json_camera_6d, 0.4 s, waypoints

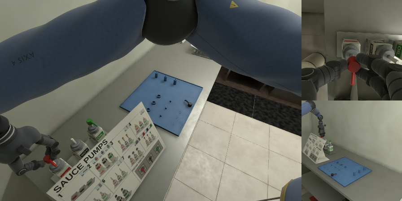R -380 209 515, 3 64 77, 52 -67 53, 13, tips 0 -18 176, 15 17 178, -15 18 178. Base. Camera 729, 1 -67 -74
{"arm": {"position": [-0.380, 0.209, 0.515], "rotation": [-0.854, -0.386, 0.349, 0.520, -0.666, 0.535], "gripper": 0.013, "thumb": [0.000, -0.018, 0.176], "index": [0.015, 0.017, 0.178], "middle": [-0.015, 0.018, 0.178]}, "base": [0.000, 0.000, 0.000]}

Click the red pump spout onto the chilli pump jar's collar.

{"arm": {"position": [-0.380, 0.218, 0.524], "rotation": [-0.854, -0.386, 0.350, 0.520, -0.666, 0.535], "gripper": 0.000, "thumb": [0.000, -0.010, 0.173], "index": [0.015, 0.011, 0.176], "middle": [-0.015, 0.011, 0.176]}, "base": [0.000, 0.000, 0.000]}
